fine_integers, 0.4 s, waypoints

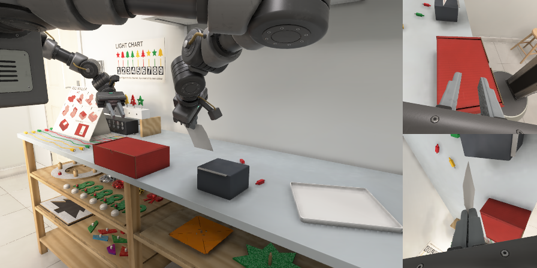R 490 -278 1001, 64 36 -68, -75 8 -66, 0. L 560 124 984, -32 -75 -58, -92 39 0, 28. Base. Camera -158 -707 1149, 83 51 -22, 52 -85 1
49038,-27837,100067,-16997,16008,-3025,20,56027,12405,98356,12496,-18842,6453,2800,0,0,0

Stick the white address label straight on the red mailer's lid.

54382,-13594,101765,-17842,17592,-794,0,55950,12420,98470,12488,-18850,6465,2800,-3,0,-1
